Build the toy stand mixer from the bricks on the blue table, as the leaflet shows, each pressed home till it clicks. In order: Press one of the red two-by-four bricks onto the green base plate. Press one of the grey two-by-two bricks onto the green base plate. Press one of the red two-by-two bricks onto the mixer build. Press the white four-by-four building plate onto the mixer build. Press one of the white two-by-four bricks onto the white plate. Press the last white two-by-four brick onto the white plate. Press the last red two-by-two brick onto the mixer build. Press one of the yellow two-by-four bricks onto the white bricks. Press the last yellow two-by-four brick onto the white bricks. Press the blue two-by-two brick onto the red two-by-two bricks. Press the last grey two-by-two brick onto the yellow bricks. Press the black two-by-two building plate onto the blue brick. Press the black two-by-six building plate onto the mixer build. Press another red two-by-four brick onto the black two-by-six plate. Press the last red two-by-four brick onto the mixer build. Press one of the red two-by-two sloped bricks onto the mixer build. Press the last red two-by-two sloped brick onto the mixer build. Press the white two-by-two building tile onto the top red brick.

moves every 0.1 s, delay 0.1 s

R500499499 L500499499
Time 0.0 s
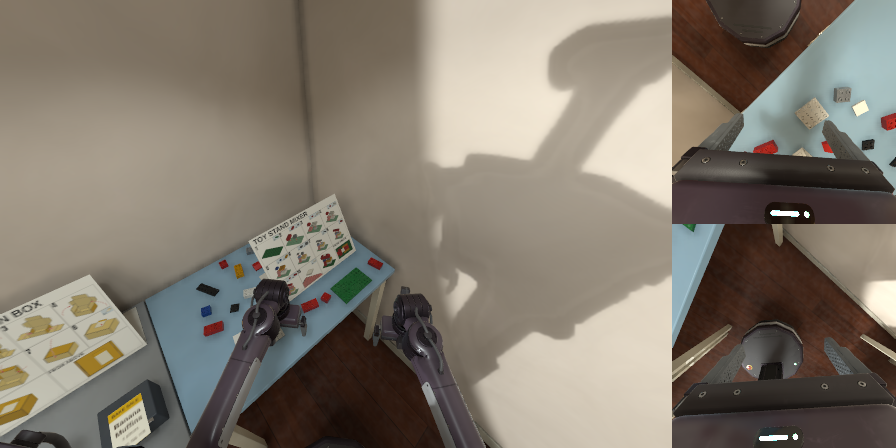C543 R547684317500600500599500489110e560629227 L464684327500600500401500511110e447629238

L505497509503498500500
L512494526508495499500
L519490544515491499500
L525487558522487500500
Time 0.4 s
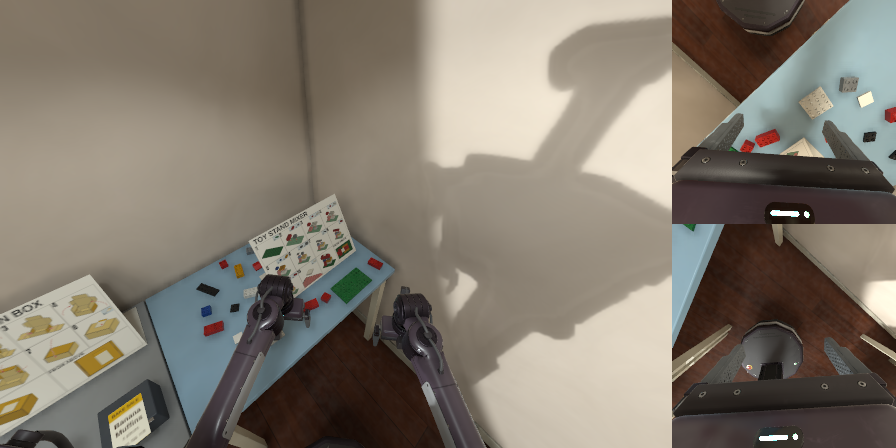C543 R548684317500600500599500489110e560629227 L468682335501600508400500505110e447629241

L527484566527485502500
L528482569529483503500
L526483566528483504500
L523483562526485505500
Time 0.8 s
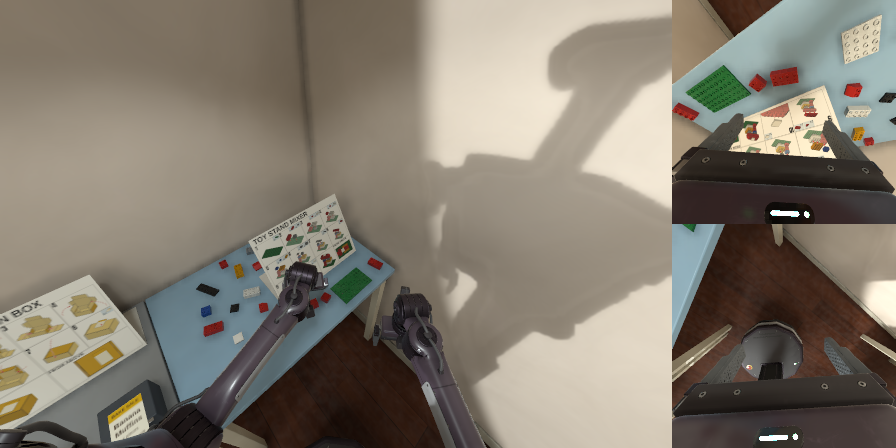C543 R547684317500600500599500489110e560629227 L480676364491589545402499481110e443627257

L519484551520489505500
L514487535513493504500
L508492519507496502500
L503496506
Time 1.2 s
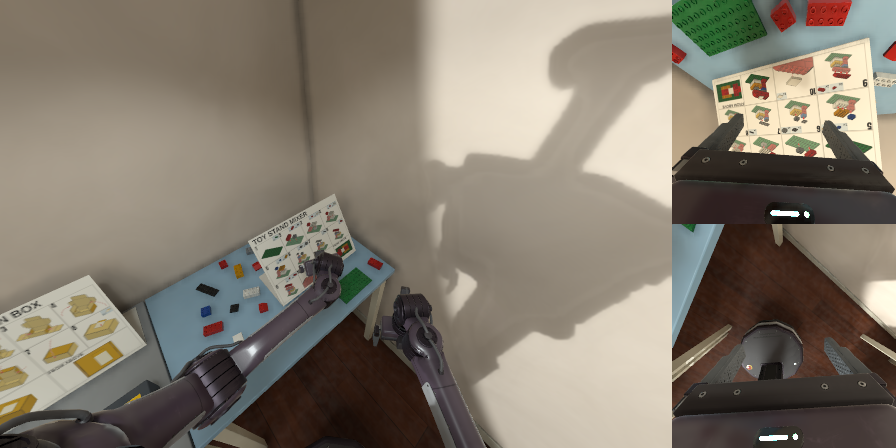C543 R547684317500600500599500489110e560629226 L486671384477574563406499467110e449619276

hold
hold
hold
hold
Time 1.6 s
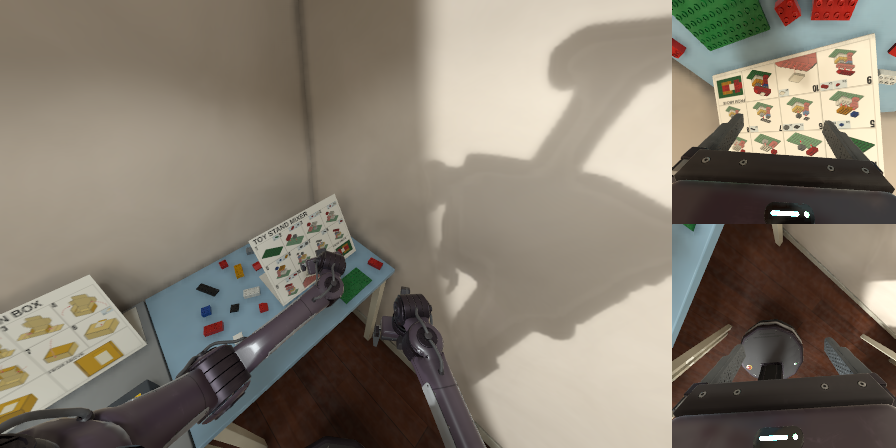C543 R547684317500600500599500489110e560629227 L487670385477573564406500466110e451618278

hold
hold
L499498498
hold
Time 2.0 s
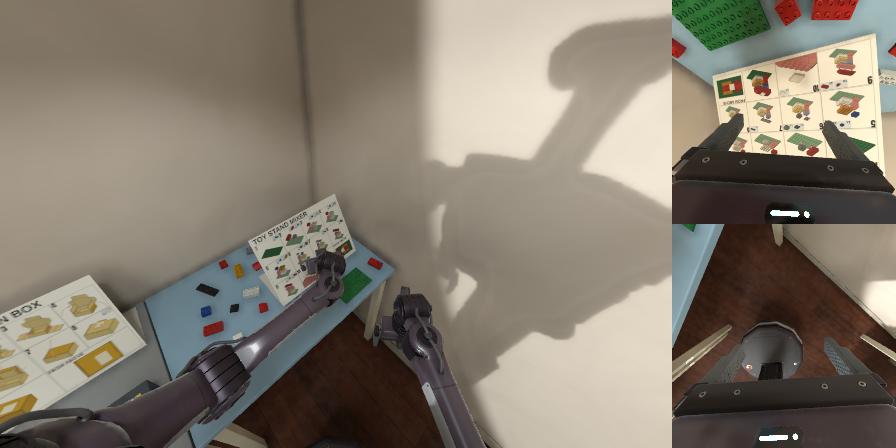C543 R547684317500600500599500489110e560629227 L487670385477573564406500466110e451618278

hold
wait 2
L500500498501502501500
L500501496500506503500
L500504492499510506500
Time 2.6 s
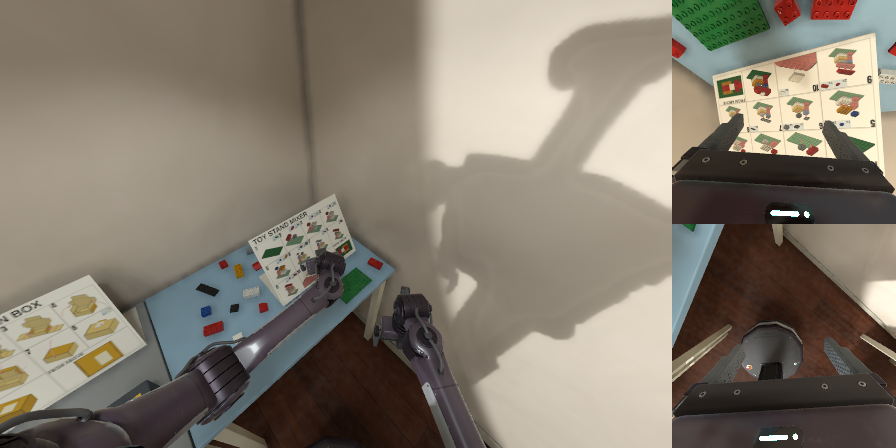C543 R547684317500600500599500489110e560629226 L487670384477573564405499467110e450618277

L501507486499515508500e481503494
L503511478498520511500e471503492
L504517468496525514500e466502490
L505525455493529515500e462501486
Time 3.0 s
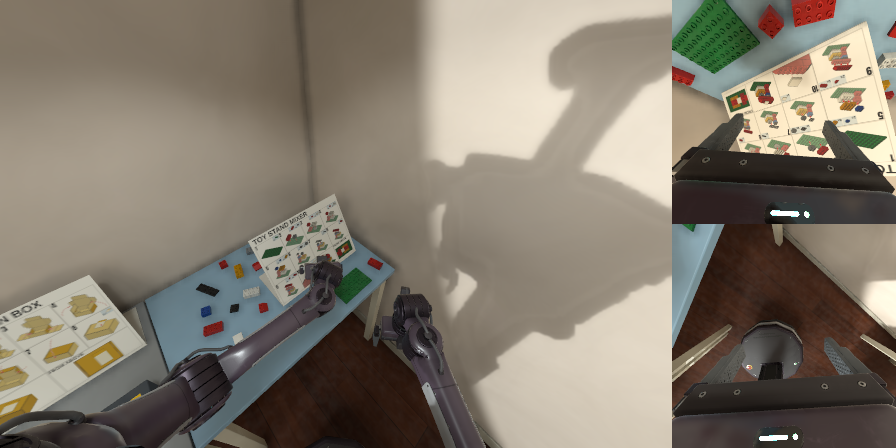C543 R547684317500600500599500489110e560629227 L488673379483572567401487489110e441620274

L504531440491532517500e459498483
L502537424489535518500e456495481
L497541409486537518500e455491480
L491541395483537517500e455487479
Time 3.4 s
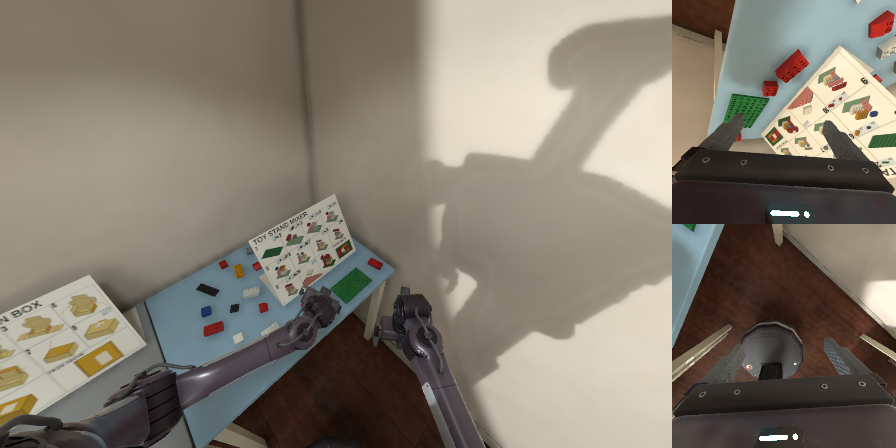C543 R547684317500600500599500489110e560629227 L490687353495578563415464538110e423619267

L484536384481537516500e457484479
L477529378479536514500e460481479
L471520378479533512500e464478480
L469509385480529510500e469478482
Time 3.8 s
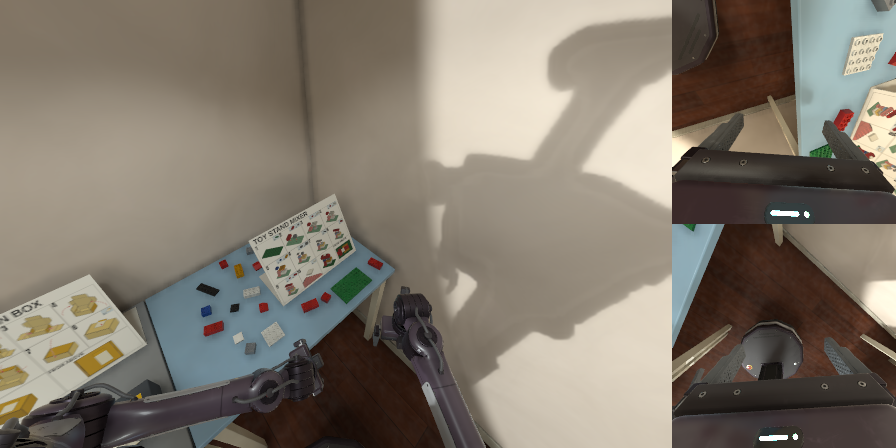C543 R548684317500600500599500489110e560629227 L483702305504592539459466585110e403611259

L469500396481525508500e474479485
L471494411482521506500e479481488
L476491429485517504500
L484492451490511502500
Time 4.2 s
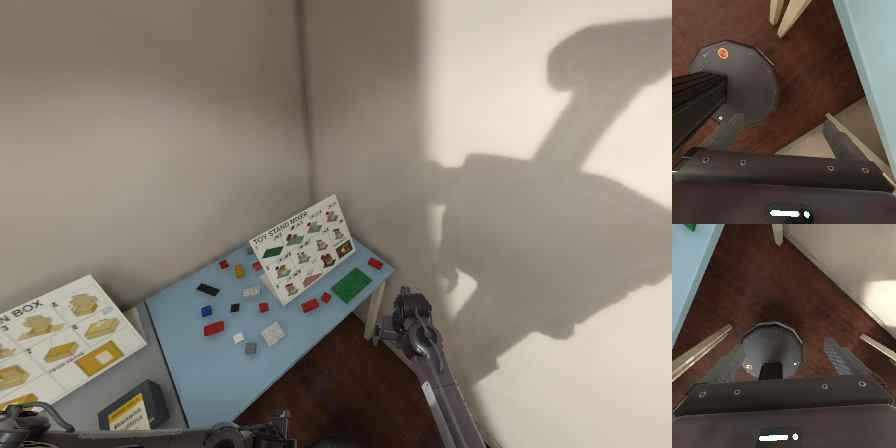C543 R548684317500600500599500489110e560629228 L469704260502599510499490599110e391602253

L491495472494506502500
L497497489
hold
L500500499500500500500
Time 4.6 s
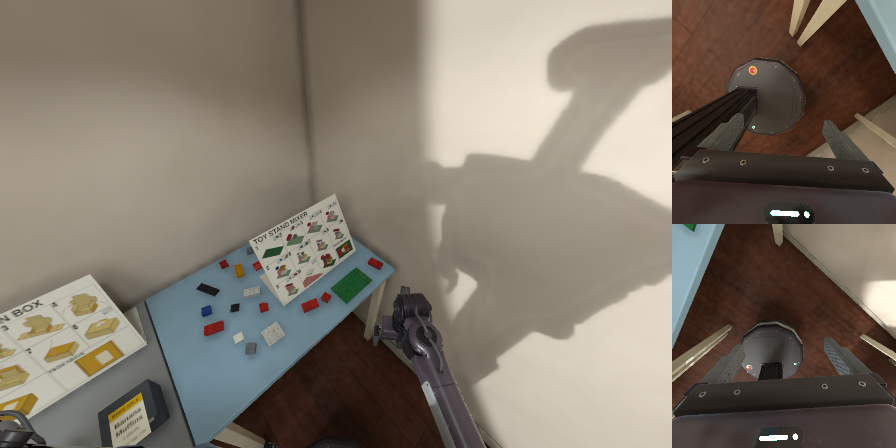C543 R548684317500600500599500489110e560629228 L464701246500600500510500599110e388598251

hold
hold
B504502495
B512505486
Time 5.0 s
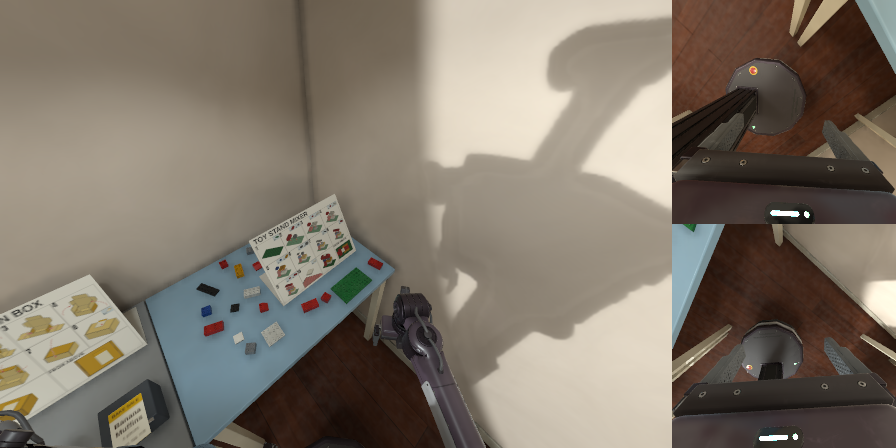C543 R548684317500600500599500489110e560629228 L464701246500600500510500599110e388598251

B521509476
B529513467
B537516458
B543518451
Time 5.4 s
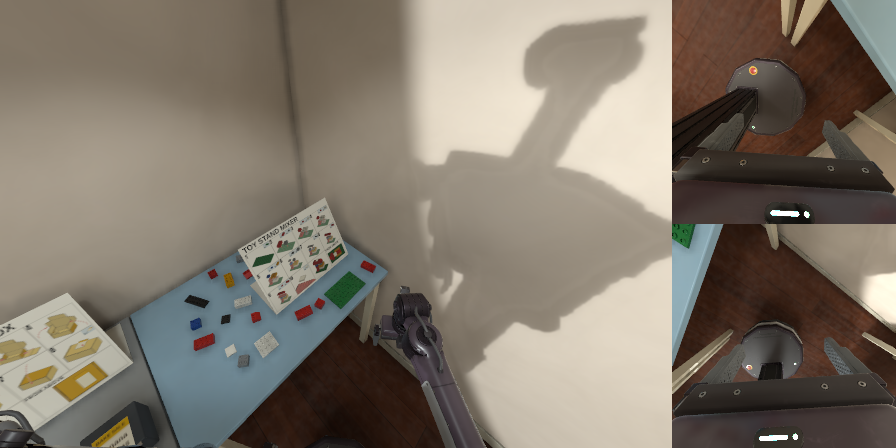C542 R547683318500600500599500489110e560629229 L464701247500600500510500599110e388598252

B548519445
B552521441
B555522438
B556522436
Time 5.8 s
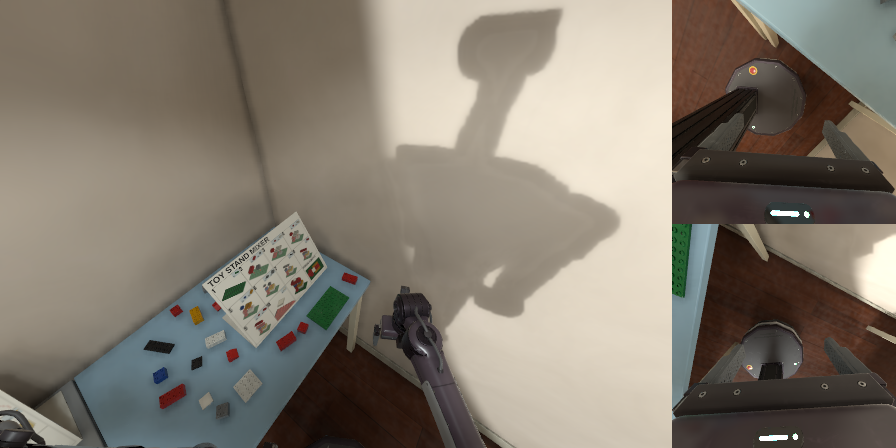C542 R548684318500600500599500489110e560629228 L464701246500600500510500599110e389598251

B556521436
B554521439
B551520442
B546519447
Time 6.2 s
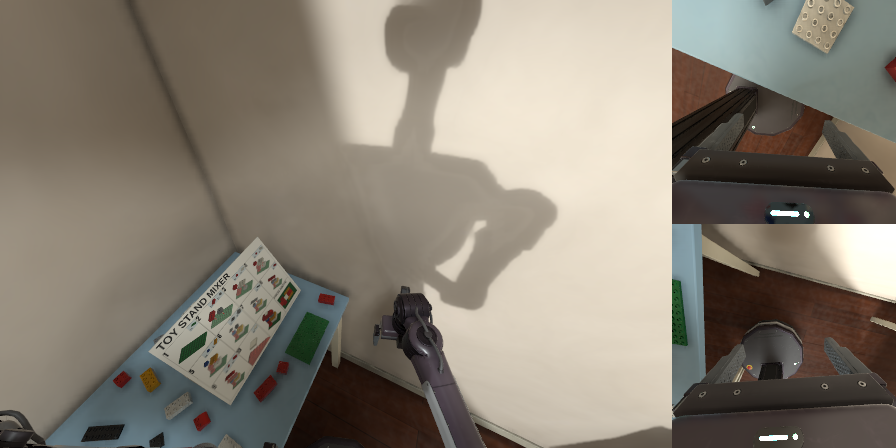C543 R548684317500600500599500489110e561629227 L464701246500600500510500599110e389598250

B541517453
B534515460
B527512468
B519508478
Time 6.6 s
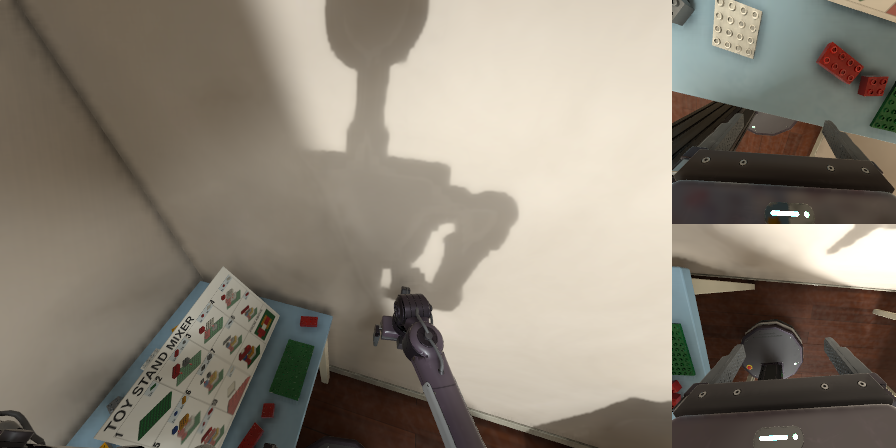C543 R548684316500600500599500489110e561629226 L464701245500600500510500599110e389598249

B510504488
hold
hold
hold
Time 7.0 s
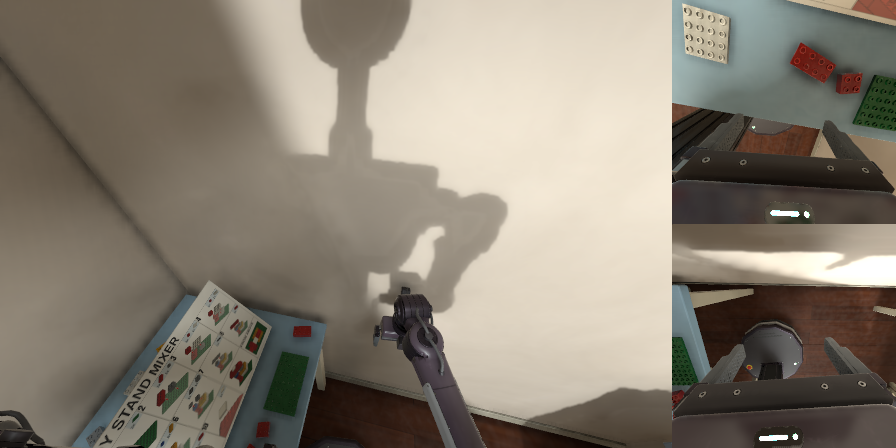C543 R548684316500600500599500489110e560629226 L464701245500600500510500599110e388598249

hold
hold
hold
hold
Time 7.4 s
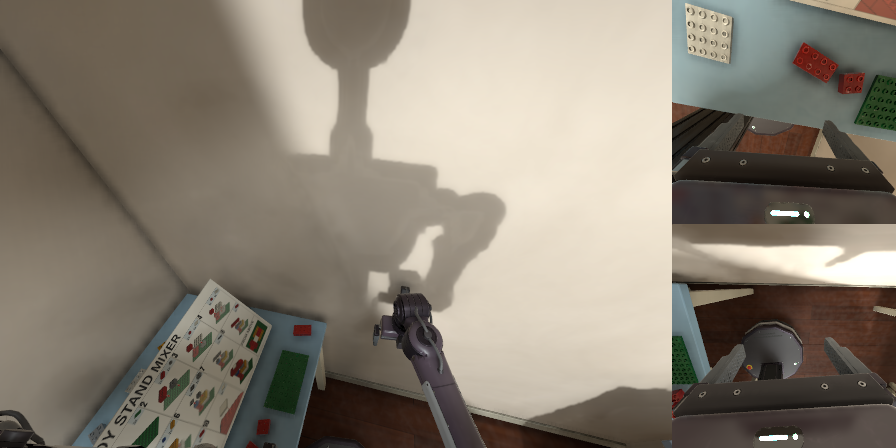C542 R548684318500600500599500489110e560629228 L464701246500600500510500599110e388598251

hold
hold
hold
L502500513500500500460
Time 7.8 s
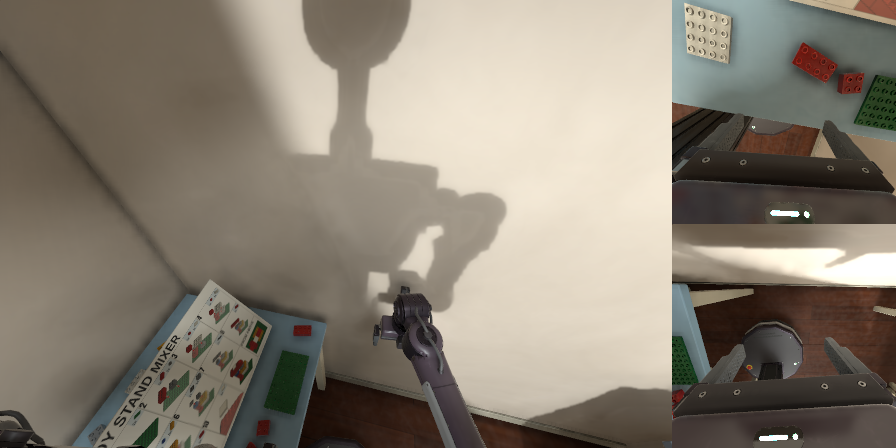C543 R548684317500600500599500489110e560629228 L464701246500600500510500599110e388598251

L503501529500499500460
L505503544500499500460
L506503555500499500500
L506503562500498500467
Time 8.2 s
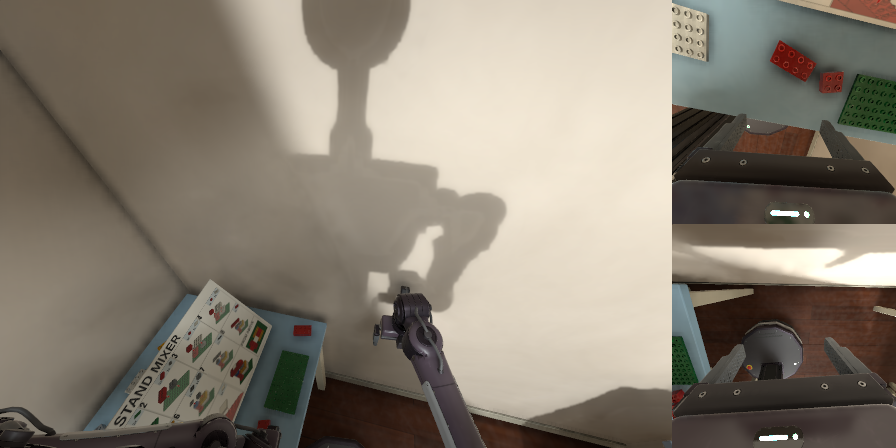C543 R548684317500600500599500489110e560629228 L465702258500600500510500600095e390601252

L507503564500497500500
L507503565500497501500e525515526
L507503565500497501500
L507503566500498500500
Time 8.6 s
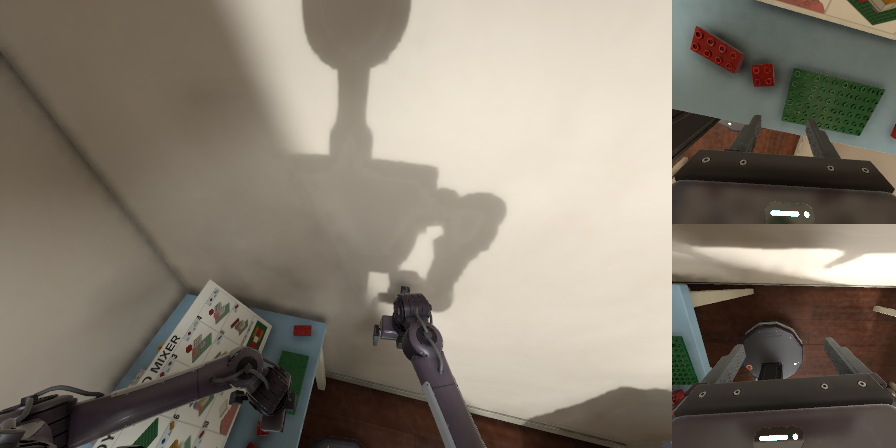C543 R548684317500600500599500489110e560629227 L468704286500600500506500600062e399608259

L507503565500498500500
L507502565501497500500
L507503564501497500500
L505503558
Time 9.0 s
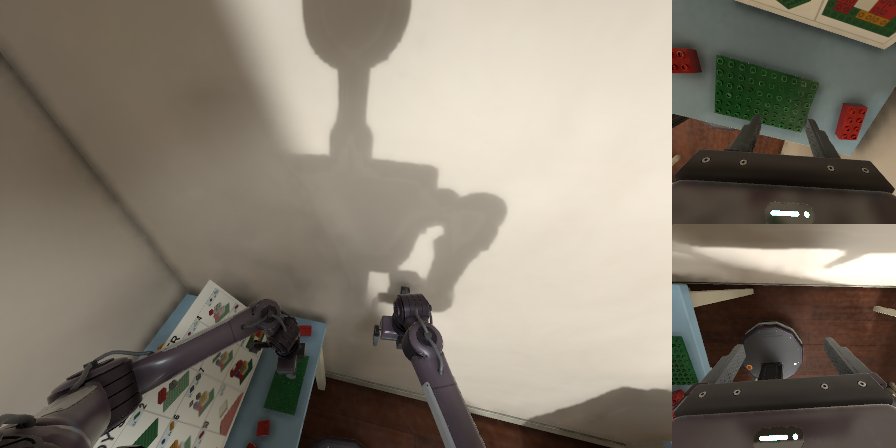C543 R548684317500600500599500489110e560629227 L471705315500600500502500600062e412611272

L505504549500499500500
L503505534
L502505520
L500503508
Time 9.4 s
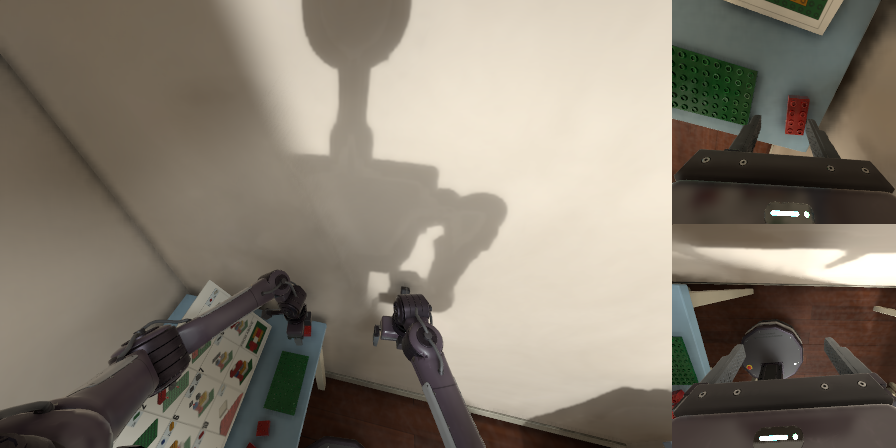C543 R547684317500600500599500489110e560629226 L473708336500600499500501600062e425610284

hold
hold
hold
L500508499
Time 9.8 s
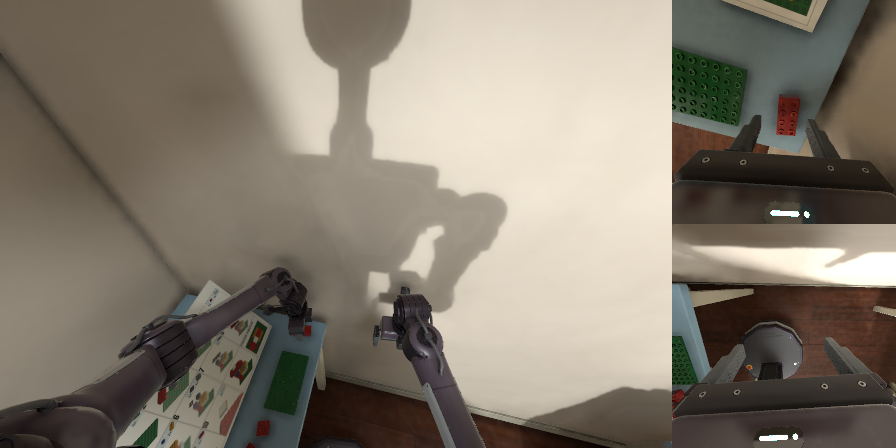C543 R548684317500600500599500489110e560629227 L473709339500600500500500600062e427609286

L500515499501499501500
L501516498
L501513498
hold
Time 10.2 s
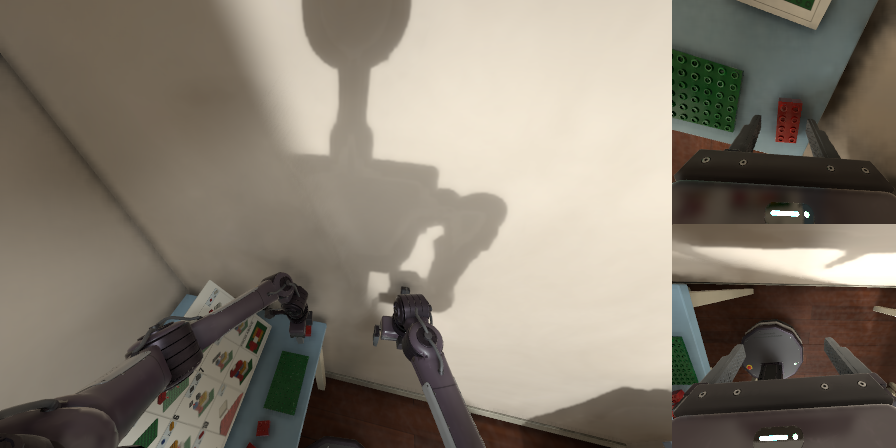C543 R547684317500600500599500489110e560629227 L473714339499600500499500600062e430610285

L500501499
hold
hold
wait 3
L501499498
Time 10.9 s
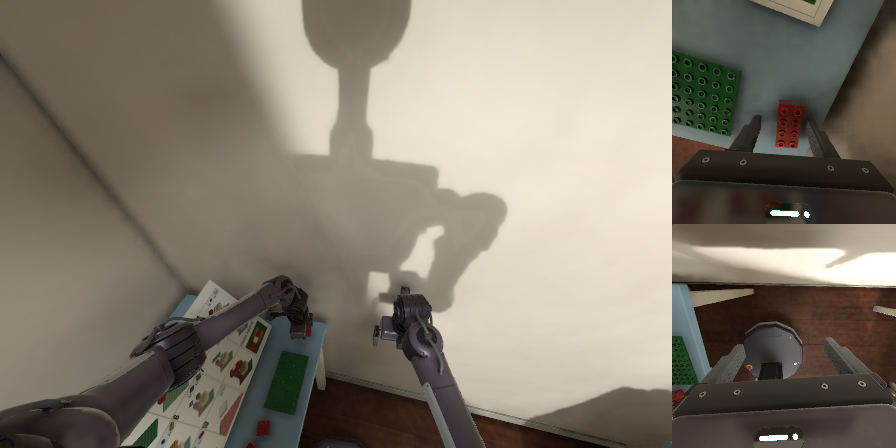C543 R547684317500600500599500489110e560629227 L473716339499600500499500600062e431611285

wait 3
L500499499500500500460
L500499499500500500460
L500498500500500500460
hold
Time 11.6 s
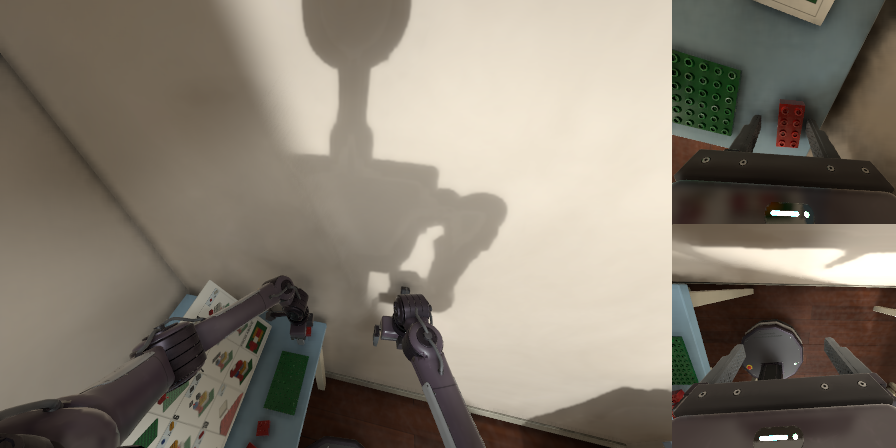C543 R547684317500600500599500489110e560629227 L473716338499600500499500600062e431611285

L500499499
L500500498500500500468
hold
hold
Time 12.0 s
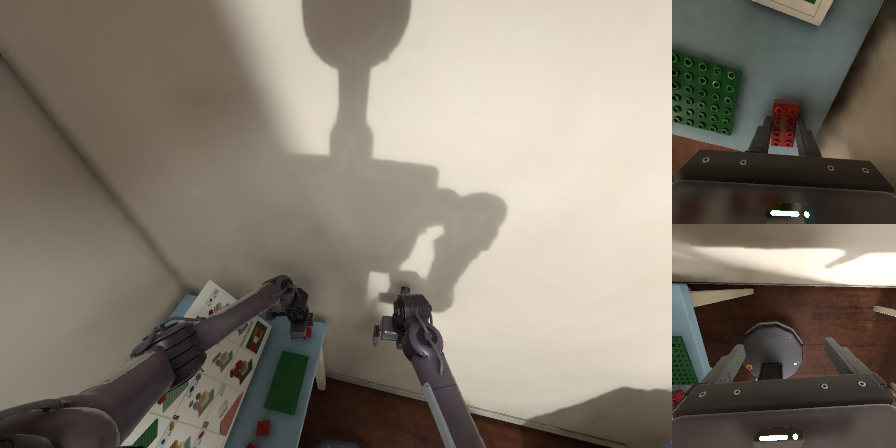C543 R547684317500600500599500489110e560629227 L473716339500600500499500600031e431611285

L500493498
L500482497
L498477489500501500500
L494480474500503500500
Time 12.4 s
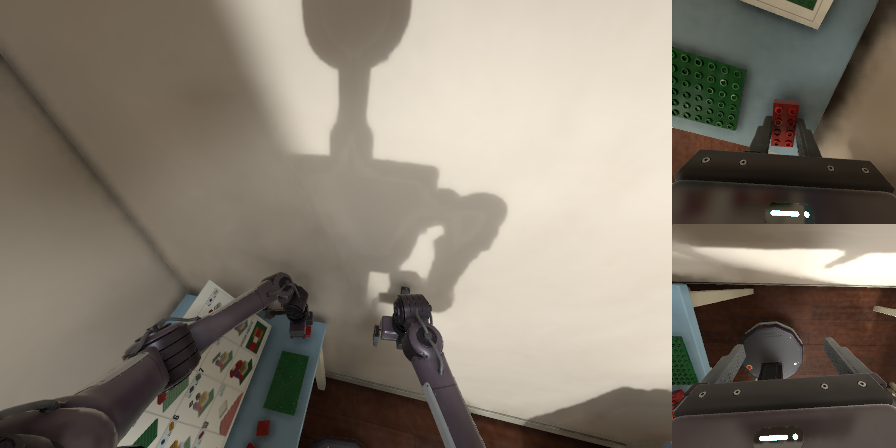C543 R547684317500600500599500489110e560629226 L473711338500600500499500600031e429610285

L491488459500505500500
L489495447500507500500
L488500440500508500500
L488502438500508500500
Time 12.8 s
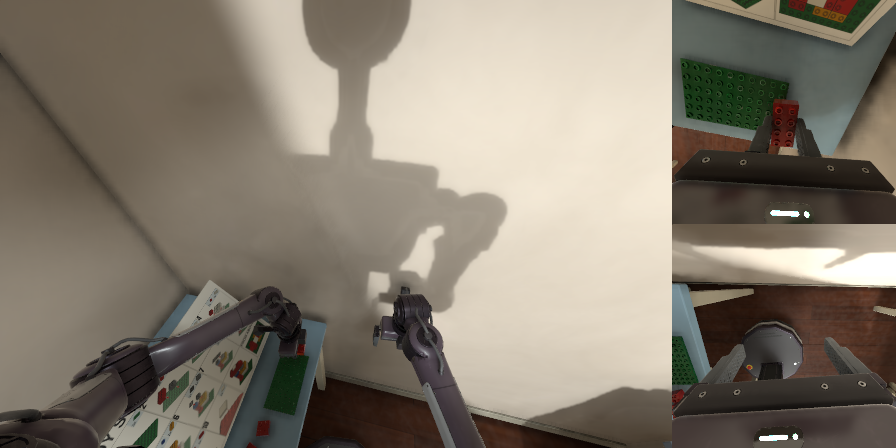C543 R548684317500600500599500489110e560629227 L469707319499600501508499600031e415611276

L489503442499507500500
L490504449499506500500
L492505461500504500500
L495507475500502500500
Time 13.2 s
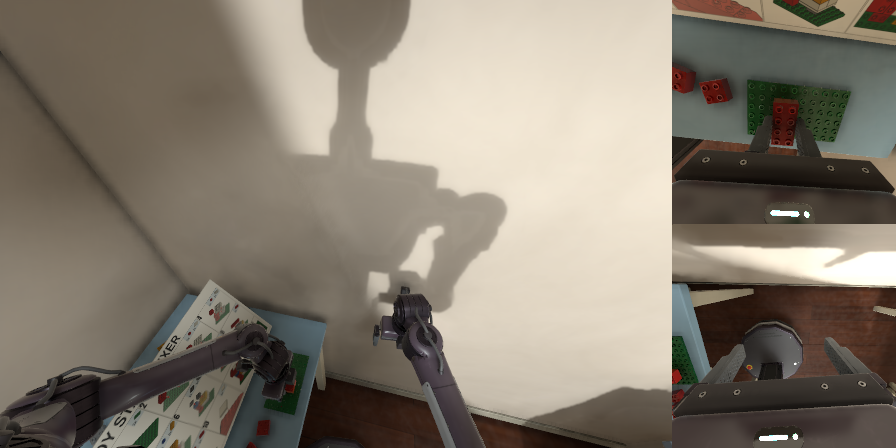C543 R548684317500600500599500489110e560629227 L464708296499600500518500598031e402608264

L498507486
L500505495
hold
L501500499
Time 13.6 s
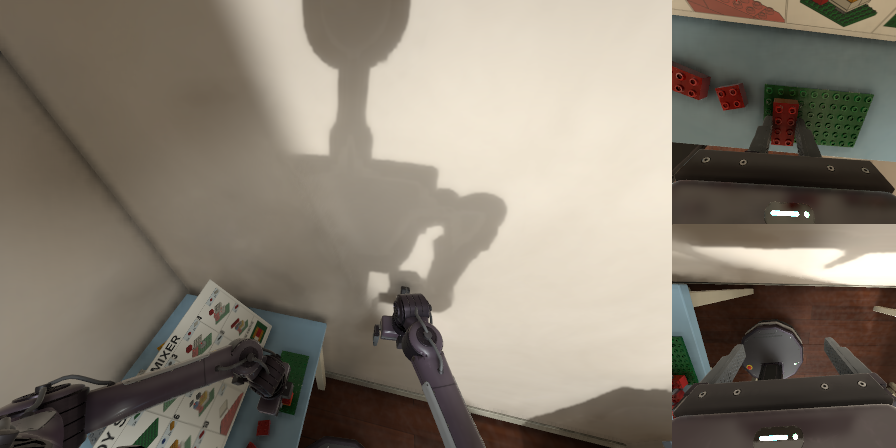C543 R548684317500600500599500489110e560629227 L463711291499600500519500598031e400607261

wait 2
L501501498500501500500
L501503498
L501504499
L501506500
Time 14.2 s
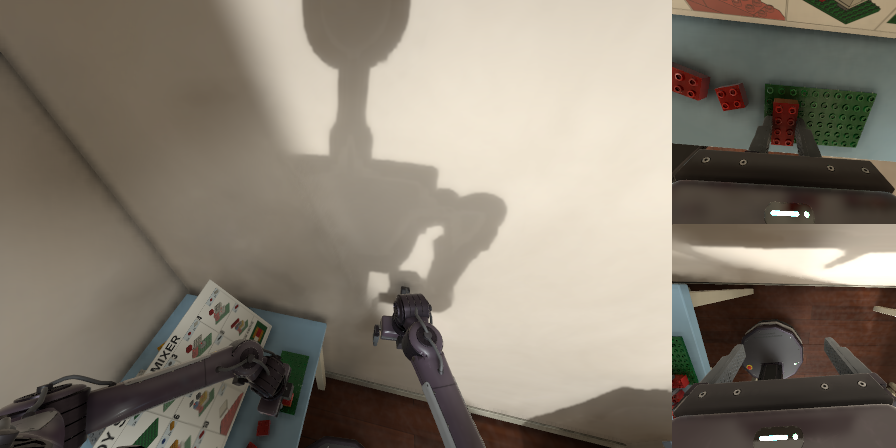C543 R548684317500600500599500489110e560629227 L463712290499600500520500598031e400608261

L500508500
L500512499
L500513499
hold
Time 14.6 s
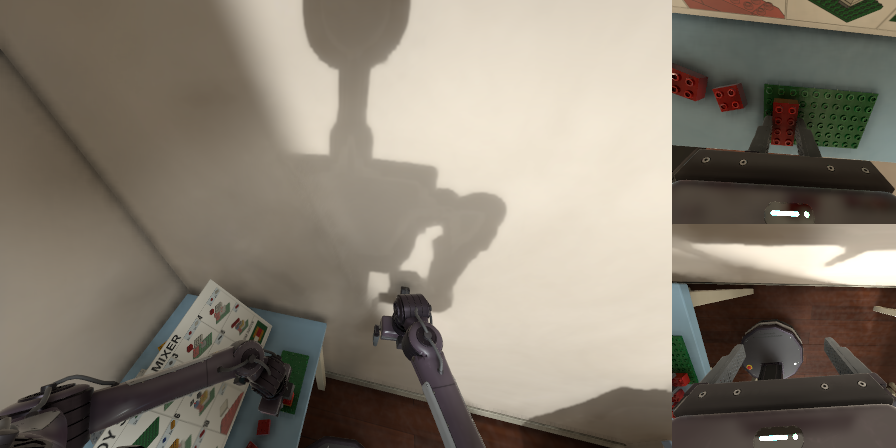C542 R548684318500600500599500489110e560629228 L463713292499600501520499598031e401608262

L500509499
L500505499500500499500
L500504499
hold
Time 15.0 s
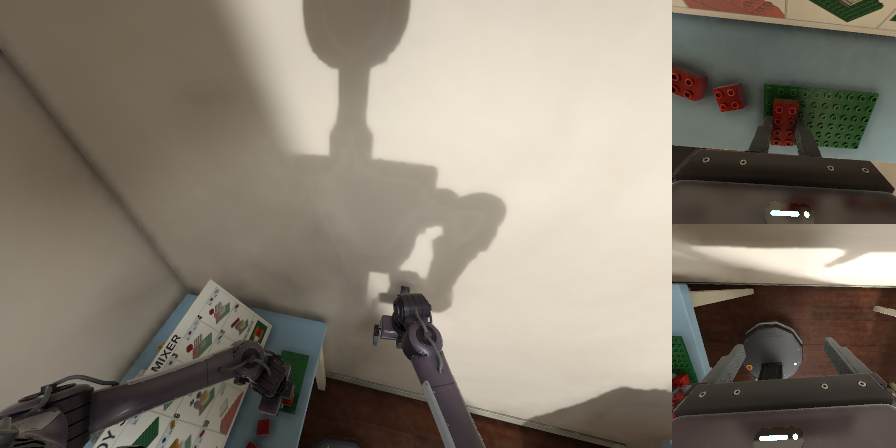C542 R548684318500600500599500489110e560629228 L463713291499600500520500598031e401608262

hold
hold
L500499499
L500495500
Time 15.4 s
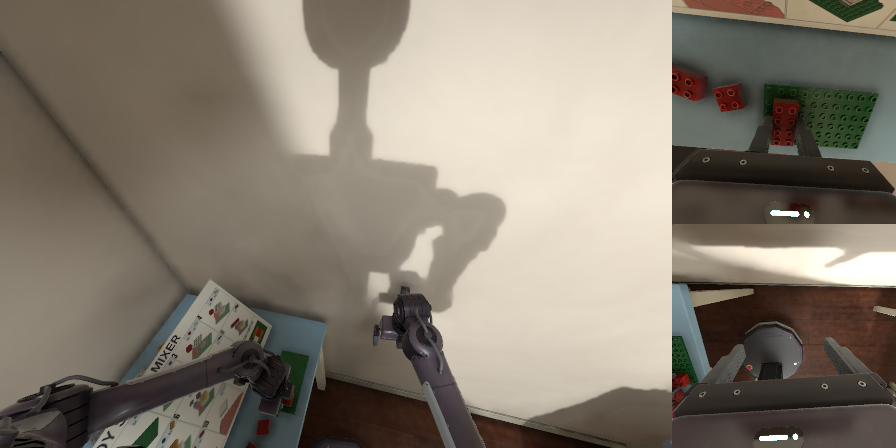C542 R548684317500600500599500489110e560629228 L463713291499600501520500598031e400608262

L500494500
L500497499
L500501499
L500502499
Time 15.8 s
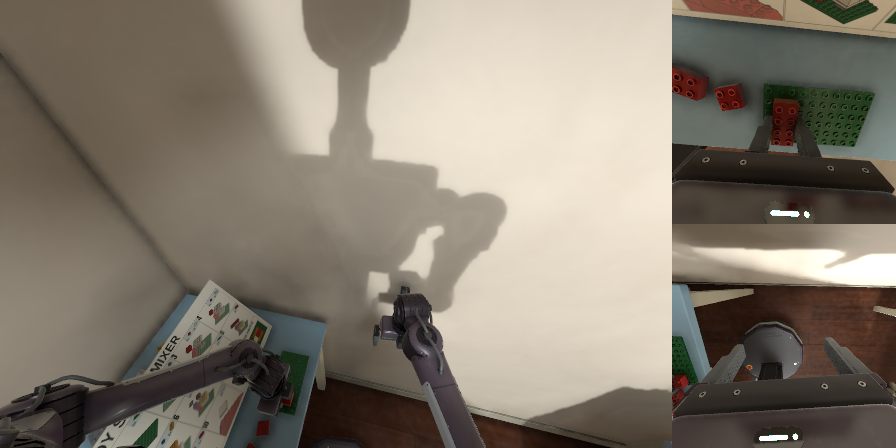C543 R548684317500600500599500489110e560629227 L463711291500600500520500598031e400607261

L501503499
L501506499
L500510499
L500512499
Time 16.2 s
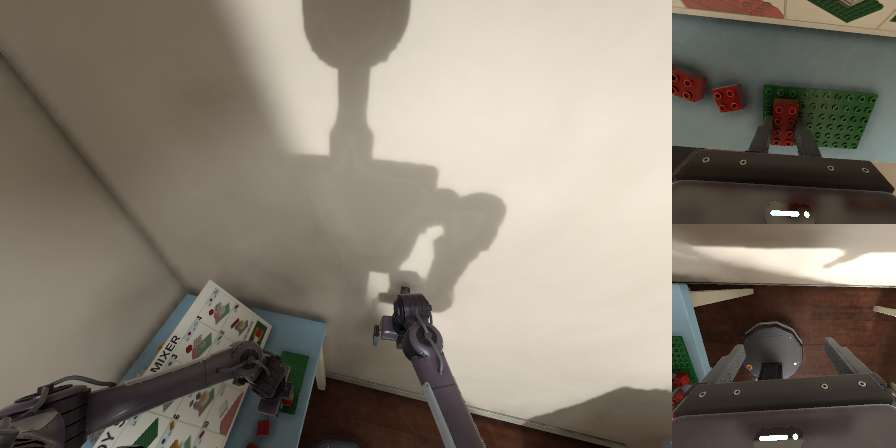C543 R548684317500600500599500489110e560629227 L463713291500600500520500598031e400608261

L500512499
hold
L500505499
L500501499
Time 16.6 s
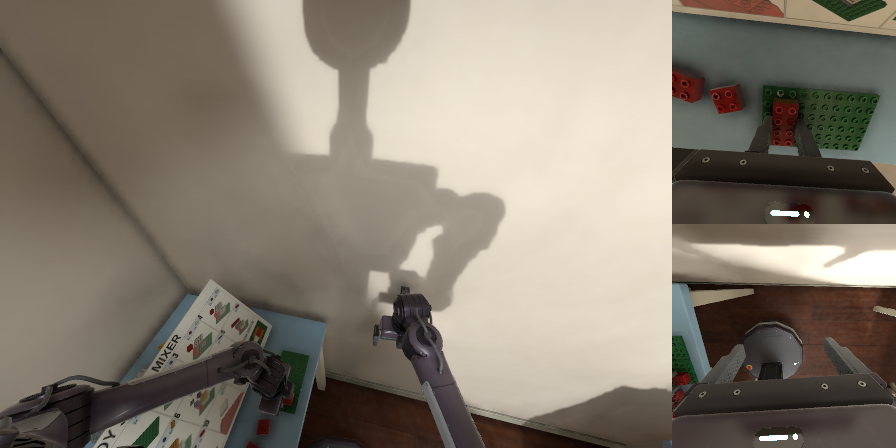C542 R548684318500600500599500489110e560629229 L463714292500600501520499598031e401608262

L500500499
hold
hold
hold
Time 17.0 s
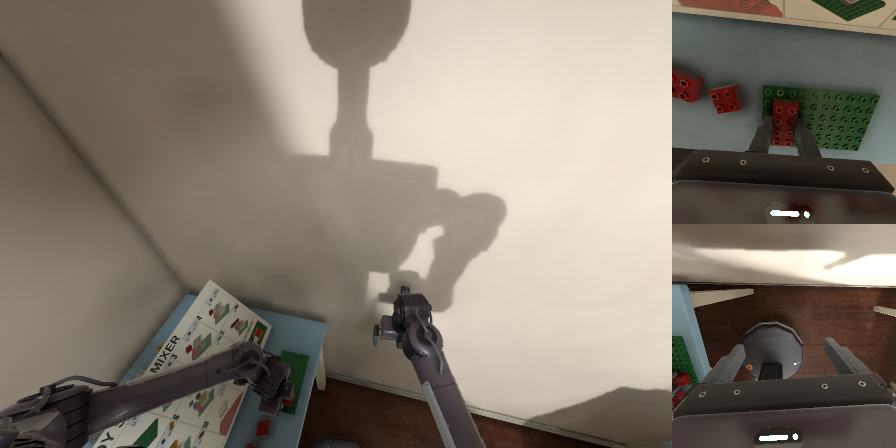C543 R548684317500600500599500489110e560629227 L463714291500600501520499598031e400608261

L500500499500500500519
L500500499
hold
hold
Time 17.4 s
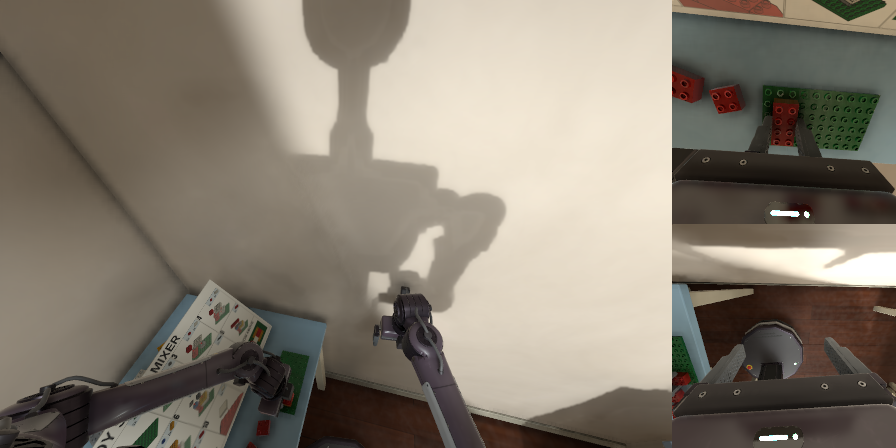C543 R548684317500600500599500489110e560629227 L463714291500600501520499598037e400608261

L500497499
L500487498e496495504
L499477493500501500500
L493480478500503500500
